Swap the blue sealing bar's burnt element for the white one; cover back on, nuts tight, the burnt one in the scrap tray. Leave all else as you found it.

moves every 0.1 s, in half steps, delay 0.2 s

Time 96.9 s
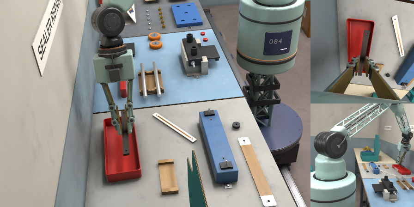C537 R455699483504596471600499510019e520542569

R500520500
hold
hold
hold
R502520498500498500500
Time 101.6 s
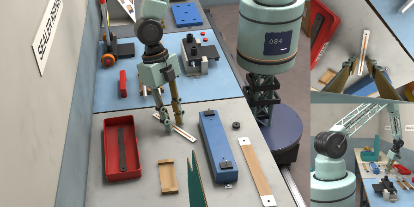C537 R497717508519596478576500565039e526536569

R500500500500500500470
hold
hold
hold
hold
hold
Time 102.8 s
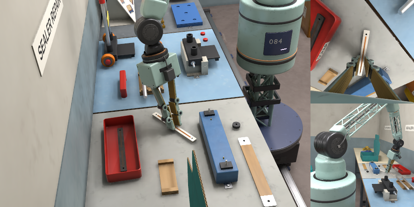C537 R497716508518596478576500565019e526535570

R506424497502506500500
R511442491502512500500
R532464470502520500500
R556472450502528500500
R572480434502534500500
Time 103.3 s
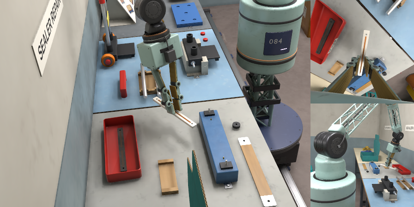C537 R499698506516596477580501560019e534523576

R578486431500534500500
R577496429498536500500
R578502431496538501500
R576508434496540499500
R572514436496538499500
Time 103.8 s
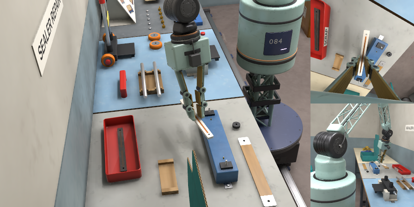C537 R518695489508596474595501532019e550518568

R554526453498526498500
R531534474498514498500
R511530491
R502516498
R498506500
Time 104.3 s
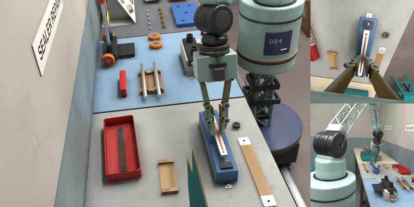C537 R532701477502596472600501508019e562520557

hold
hold
R500508500
R502514500
R500518500
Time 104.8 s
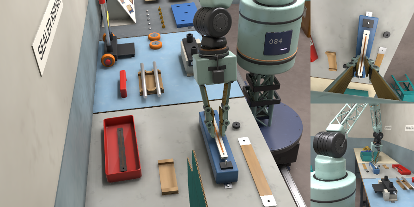C537 R532702477502596471600500508019e561521556

R500514500
hold
hold
R500504500500500500517
hold
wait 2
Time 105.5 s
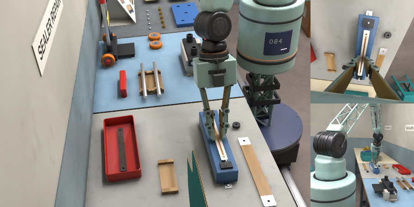C537 R532705477502596471600500508019e560523555

hold
hold
R500498500
R500488500
R500476500
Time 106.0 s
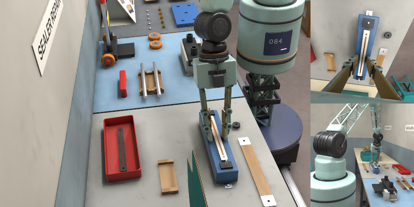C537 R532706477502596471600500508036e560524555

R500458500
R504450497500500500518
R518460485
R534480467
R554490449
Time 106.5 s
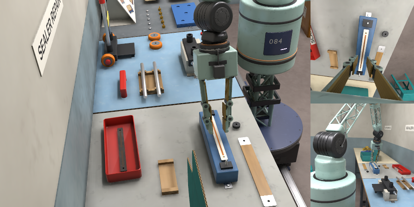C537 R532697477502596471600500508037e562519558

R568490437
R576498432
R574514432
R568528437
R559540444496500499500
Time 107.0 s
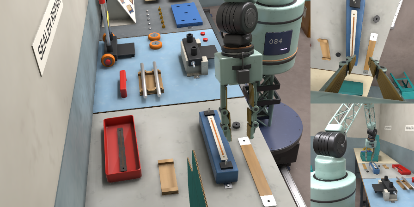C537 R548695462502596472600500508054e573519553

R537556463
R516566484
R503554496
R502528500
R500506500
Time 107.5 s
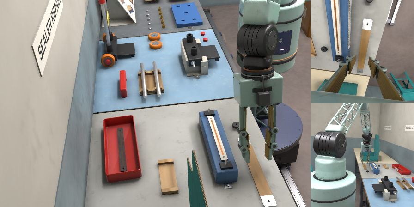C537 R558708452502596471600500508054e579529541

R498502500
hold
hold
hold
R500514500
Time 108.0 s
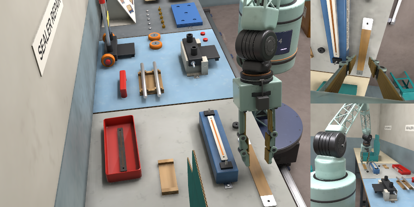C537 R559710452502595470600500508054e578531540

R498526500
R498536500
R498532500
R500524500
R500516500
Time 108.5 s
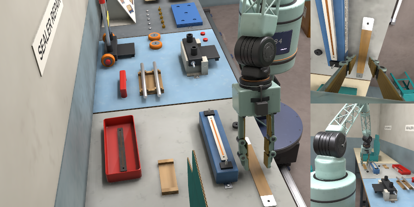C537 R558715452503596471600500508054e577534538

R500506500
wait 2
R500502500500502500490
R500502500500502500490
R500502500500500500490
R500502500500500500478
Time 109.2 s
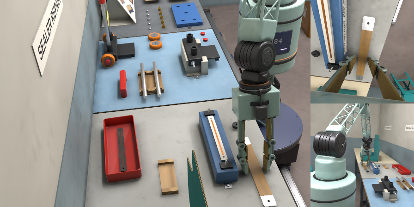C537 R558718452502595470600500508054e577537536

hold
hold
hold
hold
hold
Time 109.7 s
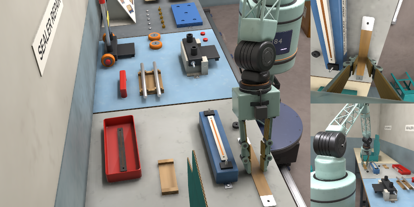C537 R558718452502595470600500507035e577537536

hold
R500484500
R500462500
R500432500
R500418500
R498420502
R493436507
R473456524
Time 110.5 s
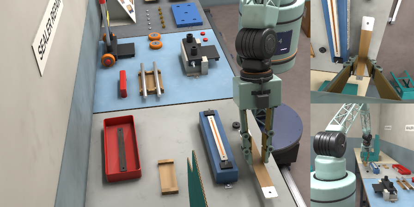C537 R558706452502595470600500507035e579529542

R451462543
R433472561
R428484568
R425498570
R426506568
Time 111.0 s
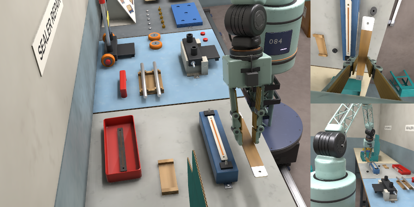C537 R549694460502595470600500507035e575519552

R439516558
R455524544
R477524523
R493516509
R500506500
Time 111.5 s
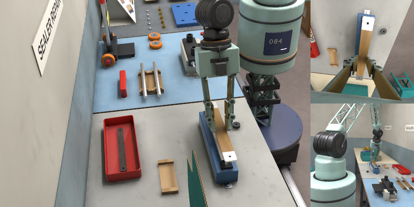C537 R533696476503595469600499507035e562517559

hold
hold
hold
R502504500
R502508500
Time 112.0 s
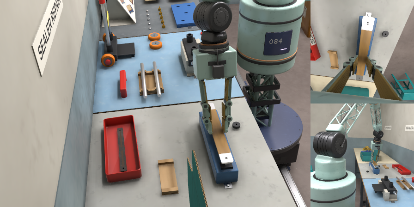C537 R532698477502595470600500507035e562519559

R502510500
R502506502
R500504502
R498502502
R498504500
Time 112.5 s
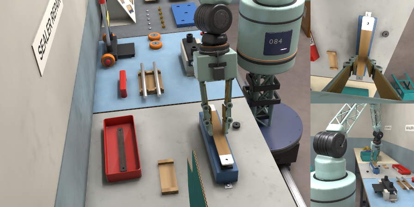C537 R532700477502595470600500507035e561520558

R498502498
R500502498
R502504498
R502508500
R500514500
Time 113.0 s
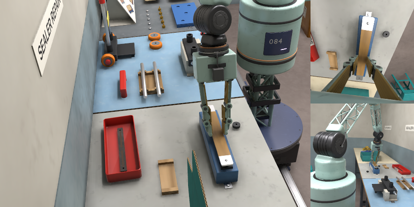C537 R532700477502595470600500507035e561520558

R500516502
R500514500
R500508500
hold
hold
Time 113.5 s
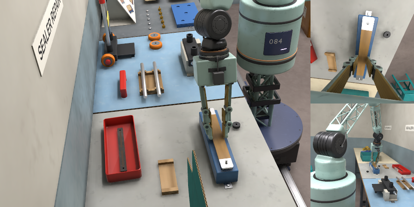C537 R532704477502595470600500507035e560522556

R500504500500500500515
hold
hold
hold
R500496500
R498488500
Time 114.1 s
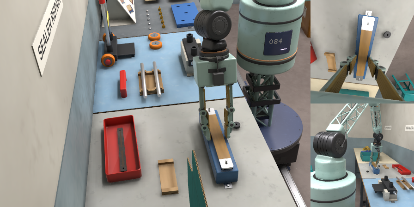C537 R532704477502595470600500507050e560523556

R500478500
R500466500
R500458498500496502496
R490468487503480506500
R480484470508462511500
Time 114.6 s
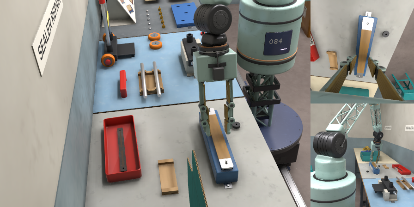C537 R532699477502595470600500507050e561520558

R468494454512440517500
R462492442515424520500
R457492437517416520500
R455498435516416518500
R455508437514414516500
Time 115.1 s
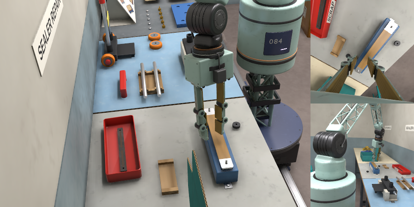C537 R525694467502598480584509554046e561523555

R458518439514414512500
R460524439513416510500
R462532442511422507500
R474548459507446505500
R487564478503472504500
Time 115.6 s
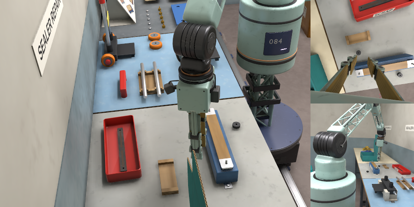C537 R513697451501600497520502598046e557542541

R497552490498490502500
R500530498
hold
R502502500
hold
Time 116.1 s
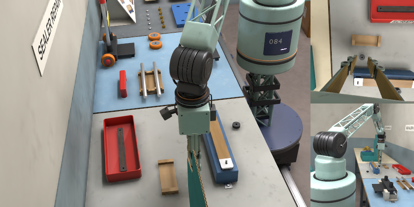C537 R511708447501600501500499600046e554557533

hold
hold
R500514500
R500530500
R498542500
R500540500
